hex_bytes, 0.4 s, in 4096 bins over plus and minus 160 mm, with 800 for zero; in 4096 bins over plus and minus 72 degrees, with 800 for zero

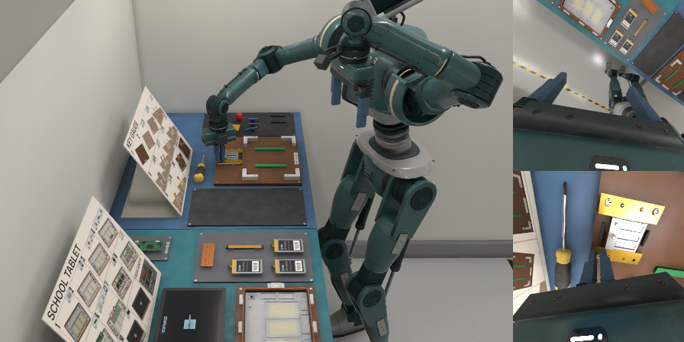R -134 1076 1803, 0 100 1, 92 -1 39, 7. L 202 588 1192, 0 100 0, -34 0 94, 110. Base. Camera 1109, 0 53 85, 100 0 0

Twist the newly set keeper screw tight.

7FA8098027F9800BF3CBF800800800800800800000800800800
